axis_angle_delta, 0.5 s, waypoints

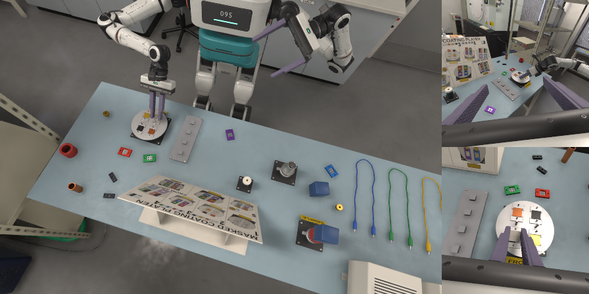R 541 -205 69, 57 -4 -82, -6 -100 0, 24. L 368 183 339, 53 -77 -35, -70 -64 33, 128. Base. Camera 982 147 910, -40 -5 -92, -23 97 4

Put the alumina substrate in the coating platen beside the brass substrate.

right position: 0.0 0.0 -1.2; rotation: -0.17 -0.01 -0.98 0.6; gripper: 0.1
base: 0.0 0.0 0.0
